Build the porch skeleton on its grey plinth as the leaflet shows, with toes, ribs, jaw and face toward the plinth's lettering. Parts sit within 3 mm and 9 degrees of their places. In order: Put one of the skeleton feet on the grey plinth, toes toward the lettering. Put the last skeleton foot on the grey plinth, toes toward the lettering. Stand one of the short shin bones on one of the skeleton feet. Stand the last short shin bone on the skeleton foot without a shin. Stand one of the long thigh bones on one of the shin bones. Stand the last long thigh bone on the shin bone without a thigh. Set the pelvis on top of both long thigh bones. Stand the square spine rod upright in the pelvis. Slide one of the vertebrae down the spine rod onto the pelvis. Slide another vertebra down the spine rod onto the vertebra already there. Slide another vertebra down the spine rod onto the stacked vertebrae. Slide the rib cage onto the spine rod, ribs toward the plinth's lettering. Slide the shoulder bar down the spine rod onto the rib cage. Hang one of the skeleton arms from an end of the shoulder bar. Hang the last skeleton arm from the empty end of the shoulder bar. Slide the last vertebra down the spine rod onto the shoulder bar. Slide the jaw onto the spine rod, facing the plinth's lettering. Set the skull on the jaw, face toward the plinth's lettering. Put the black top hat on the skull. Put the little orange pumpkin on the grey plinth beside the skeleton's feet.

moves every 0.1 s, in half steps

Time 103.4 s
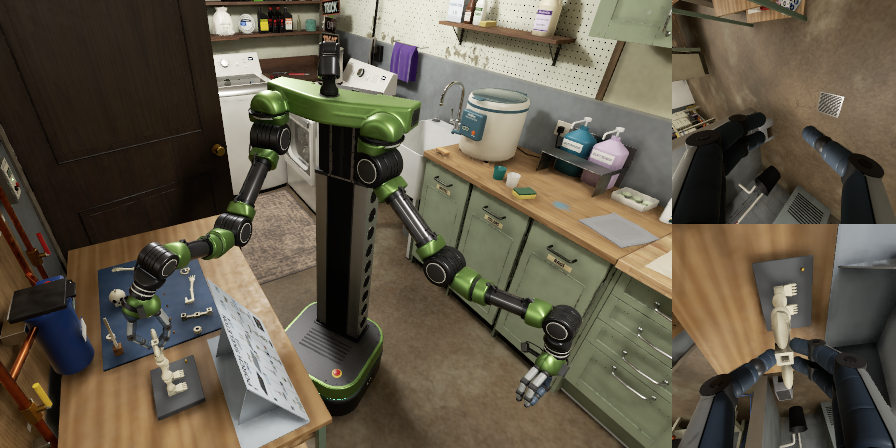C534 R380713421514597480589497545012t500486645i512515646m488514646e415687518 L634741400454578457573560532040t500529646i512472647m488472647e586692481

R500512504
R500510504
R500506504
hold
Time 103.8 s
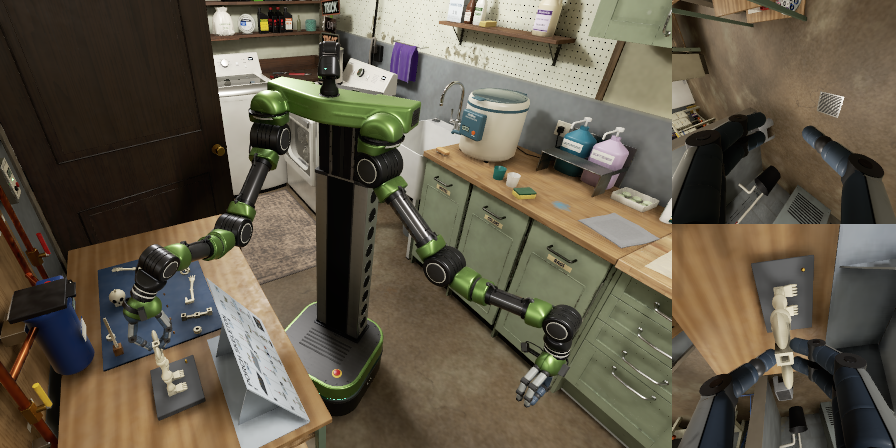C534 R381715421513597479589497545012t500486645i512515646m488514646e415688518 L634741400454578457573561532040t500529646i512472647m488472647e586692481

Rt500516494i500485494m500486494
Rt500518492i500483493m500484493
Rt500520491i500482492m500482492
R500498502
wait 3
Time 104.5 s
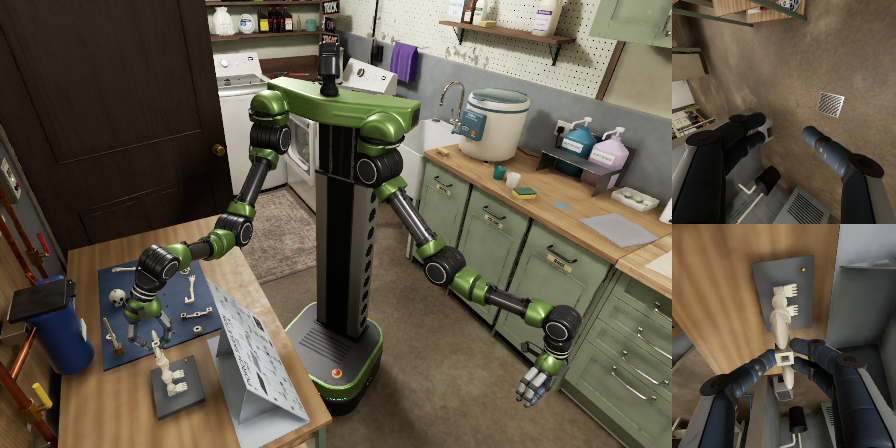C534 R381715421513597480589497545011t500486645i512514646m488514646e415687518 L634741400454578457573560532040t500529646i512472647m488472647e586692481

Rt500517493i500485494m500485494
Rt500507498i500493498m500494498
Rt500499500i500501500m500501500
R498500504t500498500i500502500m500502500
Rt500497500i500503500m500503500
Rt500497500i500503500m500503500
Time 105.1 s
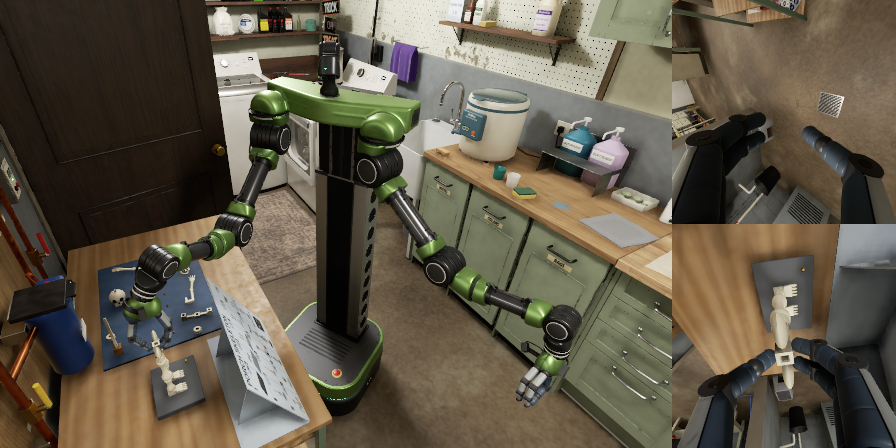C534 R381715421514597480589497545016t500483645i512517646m488516646e415688518 L634741400454578457573560532040t500529646i512472647m488472647e586692481

hold
hold
R500496504t500498500i500501500m500501500
R500490506i500501500m500501500
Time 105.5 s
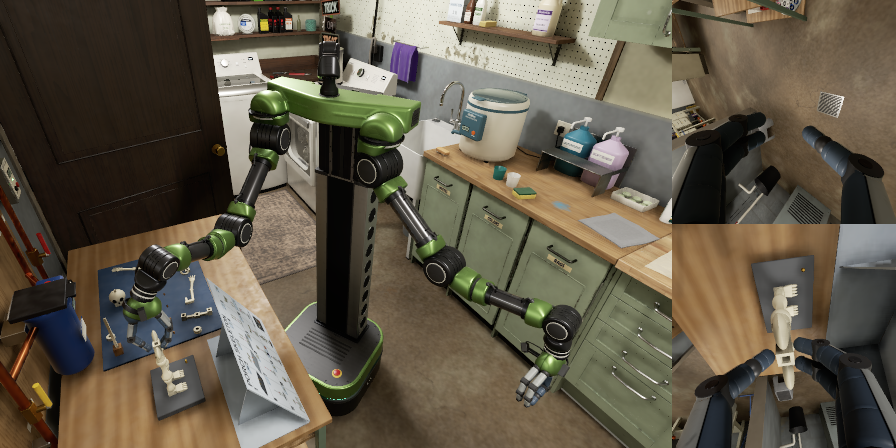C534 R380715421514597480589497545021t500481645i512519646m488519646e415688518 L634741400454578457573560532040t500529646i512472647m488472647e586692481

R498478508496502500500t500497500i500503500m500503500
R496458516486506498500t500497500i500503500m500503500
R491440526474512495500t500497500
R483442534454526485500
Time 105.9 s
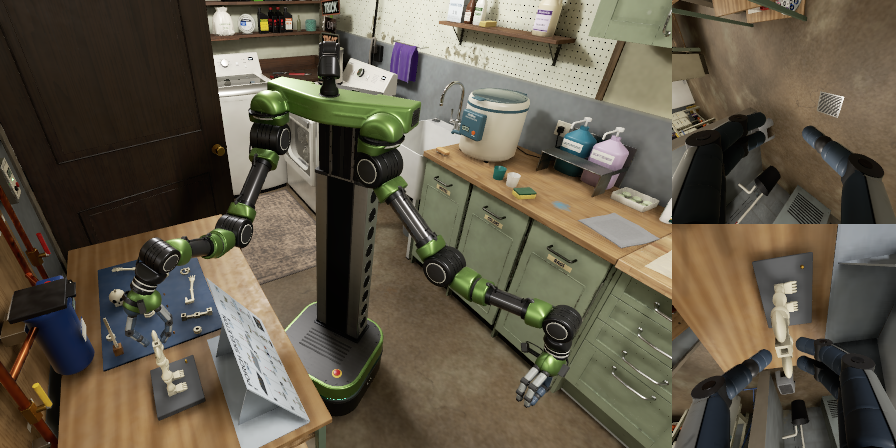C534 R380709423514595473591499543027t500478645i512522646m488521646e415690521 L634742400454578457573560532040t500529646i512472647m488472647e586692481

R475456541437538473500m500501500
R471478543429548460500
R467492545425552450500
R465502545427554440500
